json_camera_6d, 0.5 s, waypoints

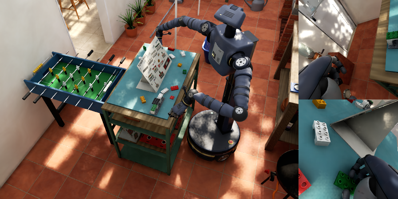R 108 -462 2431, 7 65 76, -16 76 -63, 16, tips 16 23 107, 17 65 108, 7 44 66, -10 40 59, -21 40 53. L 194 113 1738, 7 65 76, 94 -29 16, 35, tips 15 -12 111, 15 -81 112, 6 -43 74, -10 -40 66, -21 -39 59. Base. Camera 2437, -7 -65 -76
{"right": {"position": [0.108, -0.462, 2.431], "rotation": [0.985, 0.078, -0.155, -0.160, 0.759, -0.631], "gripper": 0.016, "thumb": [0.016, 0.023, 0.107], "index": [0.017, 0.065, 0.108], "middle": [0.007, 0.044, 0.066], "ring": [-0.010, 0.040, 0.059], "little": [-0.021, 0.040, 0.053]}, "left": {"position": [0.194, 0.113, 1.738], "rotation": [-0.322, -0.704, 0.633, 0.944, -0.286, 0.161], "gripper": 0.035, "thumb": [0.015, -0.012, 0.111], "index": [0.015, -0.081, 0.112], "middle": [0.006, -0.043, 0.074], "ring": [-0.010, -0.040, 0.066], "little": [-0.021, -0.039, 0.059]}, "base": [0.000, 0.000, 0.000]}

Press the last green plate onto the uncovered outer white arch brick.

{"right": {"position": [0.106, -0.488, 2.401], "rotation": [0.985, 0.078, -0.157, -0.160, 0.758, -0.632], "gripper": 0.001, "thumb": [0.016, 0.027, 0.104], "index": [0.019, 0.055, 0.104], "middle": [0.007, 0.045, 0.063], "ring": [-0.011, 0.042, 0.057], "little": [-0.021, 0.041, 0.052]}, "left": {"position": [0.194, 0.112, 1.738], "rotation": [-0.322, -0.704, 0.634, 0.944, -0.286, 0.161], "gripper": 0.036, "thumb": [0.015, -0.012, 0.111], "index": [0.015, -0.081, 0.112], "middle": [0.006, -0.043, 0.073], "ring": [-0.010, -0.040, 0.066], "little": [-0.021, -0.039, 0.060]}, "base": [0.000, 0.000, 0.000]}
